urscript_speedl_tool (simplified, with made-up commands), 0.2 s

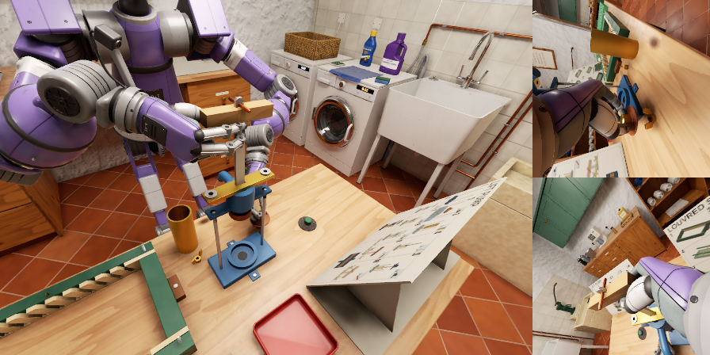R -39 183 350, 81 22 54, 49 24 -84, 0, tips 11 39 123, 23 51 125, 6 55 125, -10 43 55. L 5 501 456, 47 74 -47, 71 0 70, 14, tips 15 -32 124, 22 -63 126, 4 -58 125, -12 -55 121. Base. Camera 572, 3 63 78, 100 -5 0

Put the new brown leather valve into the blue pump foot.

right: speedl(in_tool([0.000, 0.000, 0.000, 0.00, 0.00, 0.00]), a=5)
right: rq_move(255)
right: set_thumb([0.000, 0.000, 0.000])
right: set_index([0.000, 0.000, 0.000])
right: set_middle([0.000, 0.000, 0.000])
right: set_ring([0.000, 0.000, 0.000])
left: speedl(in_tool([0.019, -0.222, -0.023, 0.26, -0.01, 0.23]), a=5)
left: rq_move(254)
left: set_thumb([0.000, 0.000, 0.000])
left: set_index([0.000, 0.000, 0.000])
left: set_middle([0.000, 0.000, 0.000])
left: set_ring([0.000, 0.000, 0.000])
set_base([0.000, 0.000, 0.00])
